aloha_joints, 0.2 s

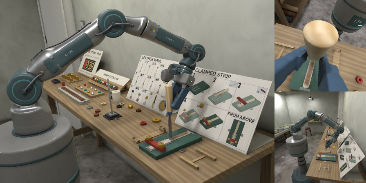R joints 31 55 66 -12 95 -15, 481 -325 997, -60 13 -79, 22 98 -1, 30. Torso joints 229. Camera -395 -1073 1434, 65 69 -30, 71 -70 -9
[0.536, 0.959, 1.159, -0.203, 1.657, -0.262, 0.33, 0.229]

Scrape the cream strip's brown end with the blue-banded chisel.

[0.529, 1.019, 1.040, -0.188, 1.707, -0.276, 0.20, 0.229]
